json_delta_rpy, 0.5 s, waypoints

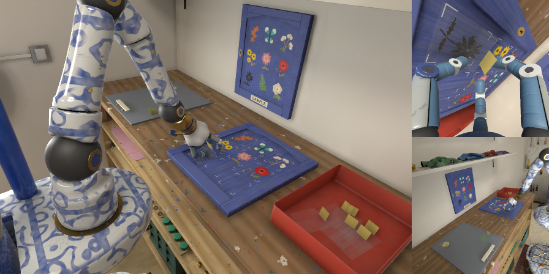R 501 81 52, 63 5 -77, 77 5 64, 43, tips 0 -30 147, 25 15 146, -25 15 147. Base. Camera 7 -542 593, 51 68 -53, 81 -58 3

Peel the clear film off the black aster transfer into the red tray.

{"arm": {"position": {"x": -13.4, "y": -13.1, "z": 6.9}, "rotation": {"roll": 0.3, "pitch": 15.4, "yaw": 20.9}, "grip": 0.31, "thumb": {"thumb_x": 0.0, "thumb_y": 0.2, "thumb_z": 0.4}, "index": {"index_x": 1.1, "index_y": 0.3, "index_z": 0.1}, "middle": {"middle_x": -1.4, "middle_y": 0.6, "middle_z": 0.2}}, "base": {"forward": 0.1, "left": -0.2, "turn_left": 0.0}}
